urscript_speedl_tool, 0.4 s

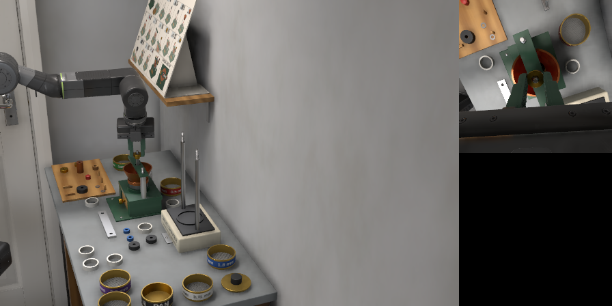R -272 795 1730, -3 96 26, 99 0 12, 23. Base. Camera 989, 1 42 91, 100 -2 0

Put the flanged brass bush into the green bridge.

speedl(in_tool([-0.013, 0.000, 0.048, 0.00, 0.00, 0.00]), a=5)
rq_move(255)
set_base([0.000, 0.000, 0.000])
